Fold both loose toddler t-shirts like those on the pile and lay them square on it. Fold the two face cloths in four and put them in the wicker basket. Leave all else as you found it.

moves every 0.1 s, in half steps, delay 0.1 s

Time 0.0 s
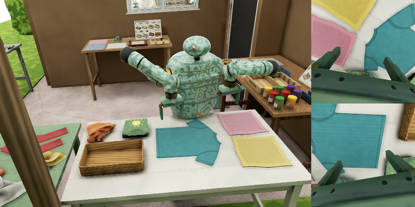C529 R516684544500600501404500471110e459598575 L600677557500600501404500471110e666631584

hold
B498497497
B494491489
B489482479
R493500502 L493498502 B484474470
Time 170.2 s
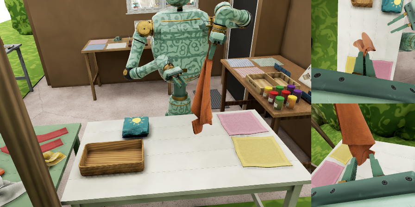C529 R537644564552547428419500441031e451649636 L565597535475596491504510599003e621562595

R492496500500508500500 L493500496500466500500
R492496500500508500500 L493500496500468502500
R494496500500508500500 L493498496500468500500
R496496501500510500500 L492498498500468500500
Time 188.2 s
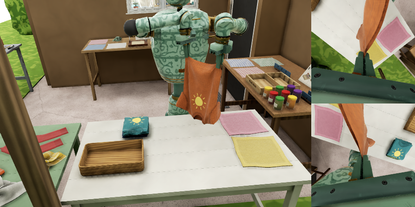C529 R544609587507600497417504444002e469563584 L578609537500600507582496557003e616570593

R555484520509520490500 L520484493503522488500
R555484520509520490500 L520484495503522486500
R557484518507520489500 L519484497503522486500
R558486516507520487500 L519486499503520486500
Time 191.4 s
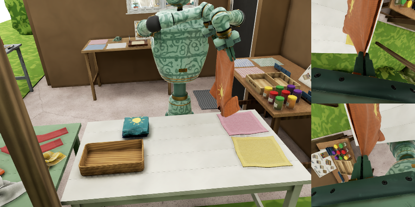C529 R589600598537593503407537493002e498560586 L594600534537593503593463506003e611560594

hold
hold
hold
hold
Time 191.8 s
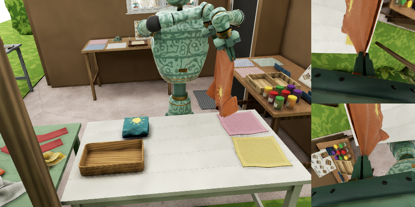C529 R589600598537593503407537493002e498560586 L594600534537593503593463506003e611560594

hold
hold
hold
hold
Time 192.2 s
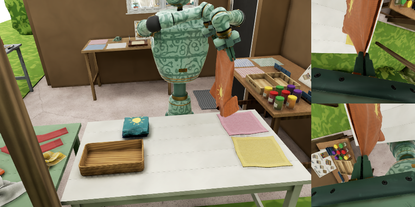C529 R589600598537593503407537493002e498560586 L594600534537593503593463506003e611560594

hold
hold
hold
hold
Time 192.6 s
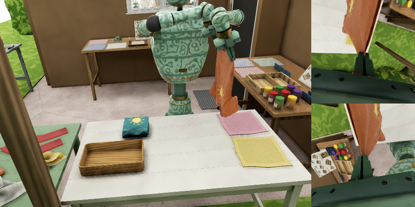C529 R589600598537593503407537493002e498560586 L594600534537593503593463506003e611560594

hold
hold
hold
hold
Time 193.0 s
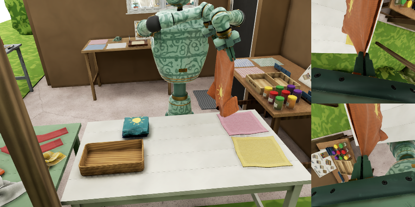C529 R589600598537593503407537493002e498560586 L594600534537593503593463506003e611560594

hold
hold
hold
hold
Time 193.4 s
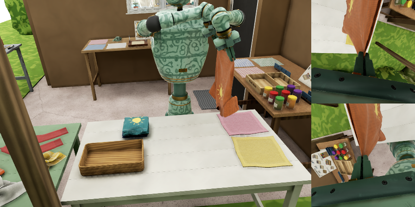C529 R589600598537593503407537493002e498560586 L594600534537593503593463506003e611560594

hold
hold
R501502502 L500502500
R501512502e497498503 L500514500e502514499
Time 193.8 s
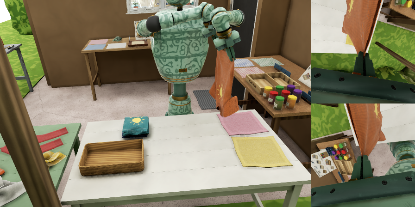C529 R589600598537593503407537493002e498560586 L594600534537593503593463506003e611560594

R500528500e495504503 L500528500e504528499
R500538500e495514503 L500540500e505538497
R500546500e496524501 L500548500e507544496
R500548500e496530499 L500548502e507544496
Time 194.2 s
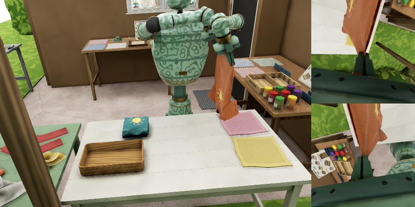C529 R589607598537593503407537493002e497561587 L594607534537593503593463506003e611565593

R500544500e499532498 L500544500e507542496
R500534502e499528498 L500534500e505534497
R500534502e499526498 L500534502e505532497
R500534502e499528498 L500534502e505532497
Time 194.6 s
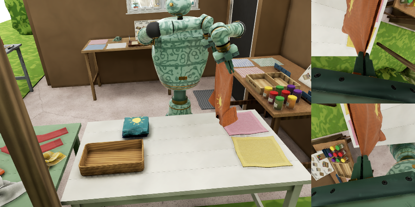C529 R589616598537593503407537494002e497568587 L594617534537593503593463506003e613574592

R500536502502500499500e499530498 L500534500e505534497
R500538502e499532498 L500538500e505538495
R500544500500500500500e501536496 L500544502e508540494
R500542500e501534496 L500542502e509538496
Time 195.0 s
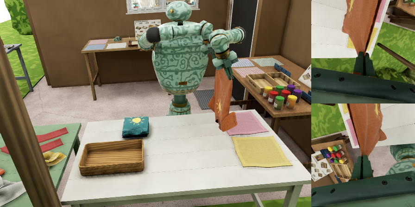C529 R589625598538593503408538494002e497575586 L594626534537593503593463506003e614582591

R501542502e501532496 L500540502e510538494
R499536504e500526498 L500536502e507532496
R499524504e500520500 L500524502e505524497
R499510504e500510502 Le502514499
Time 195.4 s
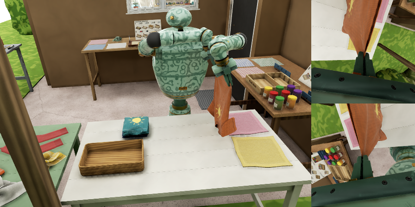C529 R589634598537593503407537494002e497582585 L594634534537593503593463506003e616590590

hold
hold
hold
L500502502
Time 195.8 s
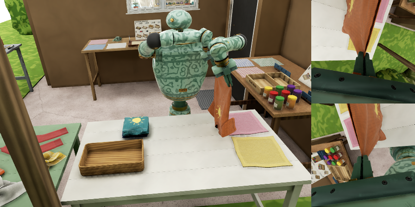C529 R589634598537593503407537494002e497583586 L594634534537593503593463506003e616592590

hold
hold
hold
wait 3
R492518500498500500500 L492518500
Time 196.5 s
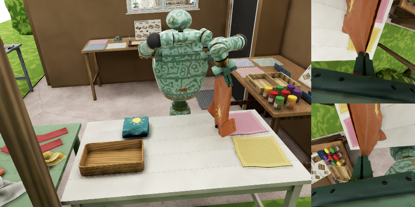C529 R589634598537593503407537494002e497583585 L594635534537593503593463506003e616592590

R482538500 L482538500
R470554497500502502500 L469552499499500504500
R462562497500502506500 L460562496498500508500
R455564497499500512500 L455564497500500510500
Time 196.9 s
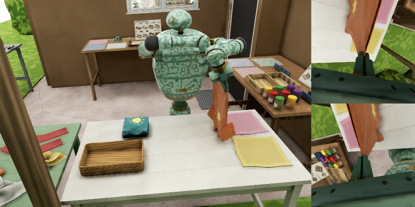C529 R584644598536593502407536494002e494586584 L589644534536593502593464506003e615596589

R451564498498500516500 L451562498499500514500
R449564498498500516500 L447562497498502516500
R447562497500500516500 L445562497498502516500
R445560497500500518500 L445562497500500518500
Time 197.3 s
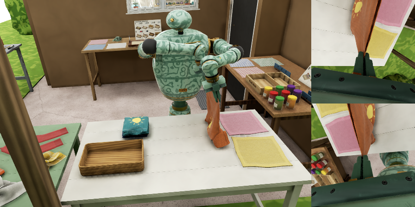C529 R574658597526597501404526494002e490589581 L578658533526597502596474506003e612606586

R443560498499500520500 L445560497499500520500
R443562498499500522500 L445560499497500522500
R445560497498500524500 L443560498496500524500e490540498
R445560499498500524500 L441558496498500524500
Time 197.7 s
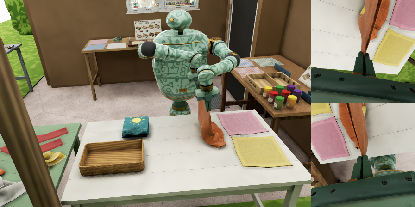C529 R561671596511599501401511493002e488592580 L565671532511599501599489507003e609617585

R441560498498500524500 L441558496498500524500
R441558496498500524500 L441558498498502524500
R443556496498500524500 L443556498498500524500
R443556498499500522500 L443554496496500524500
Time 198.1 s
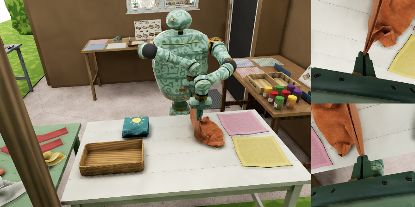C529 R548684595493600500400493493002e490596579 L552685531493600500600507506003e605626585

R441554498497500520500 L441554496497500522500
R439554497497500520500 L439554497497500520500
R441554498499500520500e503530495 L439554497497500520500
R441552496499500520500e500534494 L439552497499500520500
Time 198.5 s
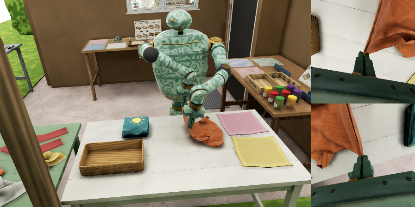C529 R535697594477597498403477494002e491600578 L539697531477597499597523506003e598635587

R443550496498500518500 L441550496500500518500
R453540499499500514500 L453538497499500514500
R467526500500500510500 L467526498498500510500
R485512500 L484512500
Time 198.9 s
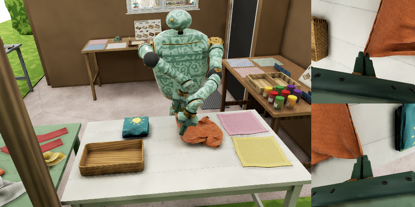C529 R524707593466594498406466494002e491607577 L528706530466594498594534506003e586641590

hold
L500498500500500502500
R500498500
hold
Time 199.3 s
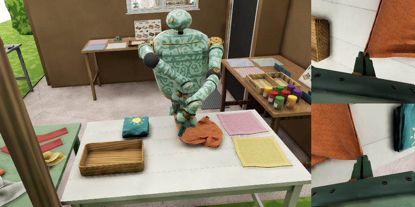C529 R523707593465594498407465494002e491608577 L527708530464593498593536506003e584641591

hold
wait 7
R500498502e502500500 L500496502e512504495
Re500502498 Le521510491
R500498500500500502500e499504498 Le523518489
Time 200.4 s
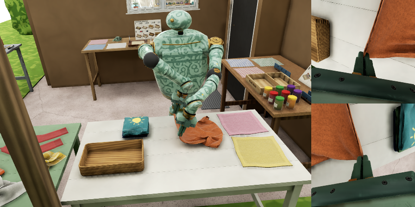C529 R523707593465594497407465494002e491608577 L527707530464593498593536506003e585642590

R500496500e499504496 Le526522488
Re497504495 L500496500e527524484
Re495506495 Le527526482
Re495506495 L500498500e525528483
